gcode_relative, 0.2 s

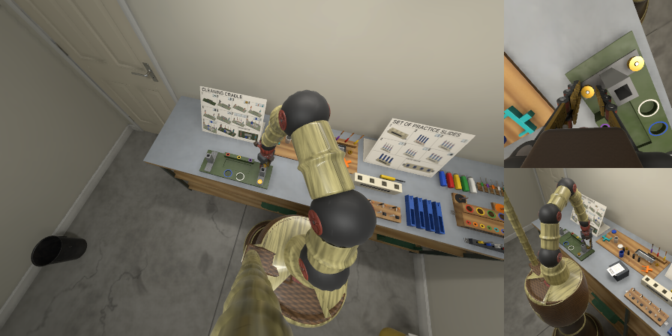R 461 269 48, 0 0 -100, -89 46 0, 32. Base. Camera 34 214 1016, 37 12 -92, 31 -95 0

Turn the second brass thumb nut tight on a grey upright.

G91 G1 X0.0 Y0.6 Z0.2 A0.0 B0.1 C24.5 S32.1
